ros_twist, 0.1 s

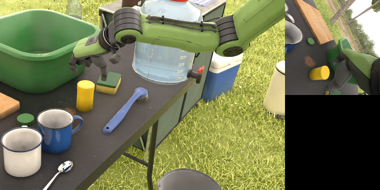R 470 -480 123, -17 -33 -93, 87 -50 2, 49, tips 15 3 124, 15 90 125, 6 44 74, -10 40 66. Camera 644 433 610, -31 -81 -50, -95 27 14

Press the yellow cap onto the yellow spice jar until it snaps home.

twist: {linear: {x: -0.050, y: 0.043, z: 0.095}, angular: {x: -0.04, y: 0.00, z: -0.15}}
gripper: {position: 0.048}
thumb: {thumb_x: 0.000, thumb_y: 0.000, thumb_z: 0.000}
index: {index_x: 0.000, index_y: 0.000, index_z: 0.000}
middle: {middle_x: 0.000, middle_y: 0.000, middle_z: 0.000}
ring: {ring_x: 0.000, ring_y: 0.000, ring_z: 0.000}
